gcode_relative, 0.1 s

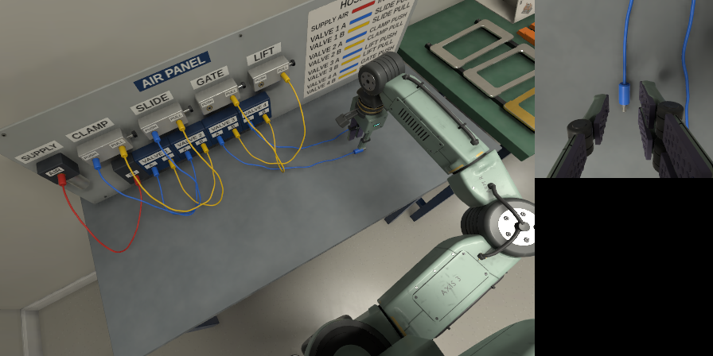R 629 -364 83, -1 -4 -100, 99 -15 0, 28. Base. Camera 338 38 753, 42 -15 -89, -48 -88 -8

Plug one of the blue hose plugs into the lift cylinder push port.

G91 G1 X0.1 Y-1.2 Z-13.4
